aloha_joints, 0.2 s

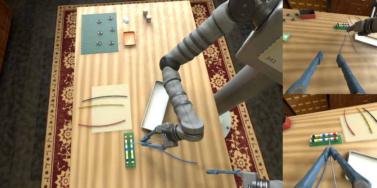R joints 35 25 -49 102 128 131 34, 603 -252 845, 53 -48 -70, -68 -73 -1, 0. L joints 59 46 -73 110 -127 50 -10, 568 53 913, 39 -63 -67, -85 -53 0, 51. Camera 691 -215 1703, -29 -21 -93, -62 79 1
[1.034, 0.809, -1.276, 1.922, -2.221, 0.881, -0.176, 0.41, 0.609, 0.433, -0.847, 1.788, 2.227, 2.291, 0.589, 0.00]

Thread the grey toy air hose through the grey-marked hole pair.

[1.034, 0.809, -1.276, 1.922, -2.221, 0.881, -0.176, 0.41, 0.608, 0.433, -0.841, 1.785, 2.233, 2.282, 0.591, 0.00]
